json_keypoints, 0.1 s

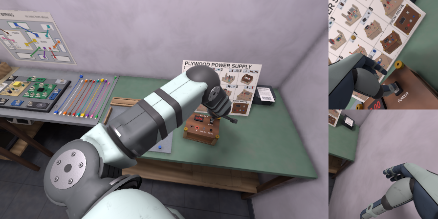R 328 -455 550, 0 0 -100, 100 0 0, 81, tips 13 -10 103, 18 89 104, 3 90 105, -11 90 102. L 622 190 100, 0 -1 -100, -89 -45 0, 14, tips 12 -21 104, 12 -60 106, 6 -36 62, -8 -34 55. Base. Head 43 52. Camera 102 49 765, 45 42 -79, 69 -73 0
{"right": {"points": [327.9, -455.2, 669.5, 277.8, -454.9, 549.5, 378.4, -454.9, 549.6], "thumb": [12.5, -10.3, 103.3], "index": [17.8, 89.0, 104.3], "middle": [3.3, 89.6, 105.3], "ring": [-10.5, 89.9, 102.2]}, "left": {"points": [621.2, 191.6, 220.3, 606.5, 182.2, 100.4, 636.9, 197.6, 100.3], "thumb": [12.3, -21.3, 104.0], "index": [12.4, -59.7, 105.8], "middle": [5.5, -36.4, 61.9], "ring": [-8.0, -33.7, 55.2]}, "base": [0.0, 0.0, 0.000], "head": [0.757, 0.906]}

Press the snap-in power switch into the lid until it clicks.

{"right": {"points": [331.2, -454.6, 669.3, 280.7, -454.4, 549.3, 381.3, -454.4, 549.2]}, "left": {"points": [618.0, 189.6, 203.1, 596.9, 178.4, 83.3, 637.7, 199.0, 83.0], "thumb": [14.3, -9.1, 106.1], "index": [12.3, -59.5, 105.8], "middle": [5.5, -37.0, 61.9], "ring": [-8.0, -34.2, 54.6]}, "base": [0.0, -0.1, 0.000]}
